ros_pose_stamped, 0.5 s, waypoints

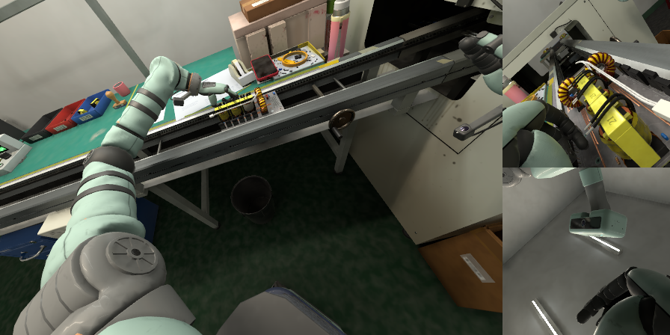R 606 -7 959, 12 88 47, -84 -17 52, 9, tips 13 24 104, 13 55 105, 6 36 62. L 597 461 781, 6 -21 -98, -70 68 -19, 11, tips 14 -23 91, 15 -56 92, 5 -36 62. Camera 289 55 1101, 35 51 -79, 55 -79 -27
right_pose: {position: {x: 0.6061, y: -0.0067, z: 0.9585}, orientation: {x: -0.203, y: 0.474, z: 0.737, w: 0.437}}
right_gripper: {position: 0.0088}
right_thumb: {thumb_x: 0.0126, thumb_y: 0.0244, thumb_z: 0.1042}
right_index: {index_x: 0.0130, index_y: 0.0551, index_z: 0.1053}
right_middle: {middle_x: 0.0057, middle_y: 0.0364, middle_z: 0.0617}
left_pose: {position: {x: 0.5966, y: 0.4611, z: 0.7812}, orientation: {x: 0.382, y: -0.918, z: 0.108, w: 0.012}}
left_gripper: {position: 0.0110}
left_thumb: {thumb_x: 0.0144, thumb_y: -0.0226, thumb_z: 0.0907}
left_index: {index_x: 0.0148, index_y: -0.0562, index_z: 0.0918}
left_middle: {middle_x: 0.0052, middle_y: -0.0362, middle_z: 0.0623}

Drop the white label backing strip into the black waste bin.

right_pose: {position: {x: 0.6064, y: -0.0063, z: 0.9592}, orientation: {x: -0.203, y: 0.474, z: 0.737, w: 0.437}}
right_gripper: {position: 0.0093}
right_thumb: {thumb_x: 0.0127, thumb_y: 0.0250, thumb_z: 0.1042}
right_index: {index_x: 0.0126, index_y: 0.0556, index_z: 0.1045}
right_middle: {middle_x: 0.0056, middle_y: 0.0364, middle_z: 0.0619}
left_pose: {position: {x: 0.6004, y: 0.4591, z: 0.8152}, orientation: {x: 0.381, y: -0.919, z: 0.099, w: -0.009}}
left_gripper: {position: 0.0116}
left_thumb: {thumb_x: 0.0143, thumb_y: -0.0221, thumb_z: 0.0906}
left_index: {index_x: 0.0148, index_y: -0.0551, index_z: 0.0917}
left_middle: {middle_x: 0.0053, middle_y: -0.0364, middle_z: 0.0620}
